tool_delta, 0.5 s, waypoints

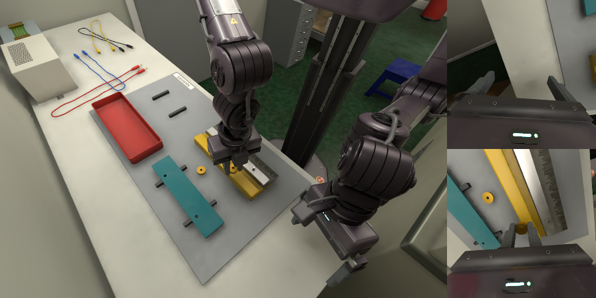R 20 474 293, 0 100 0, 94 0 33, 23. L 169 444 98, -12 96 -25, -28 21 94, 110. Base. Camera 554, -1 80 60, 100 1 0

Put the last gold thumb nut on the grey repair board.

R502450536501500620477 L500500500500500500500 B500500500
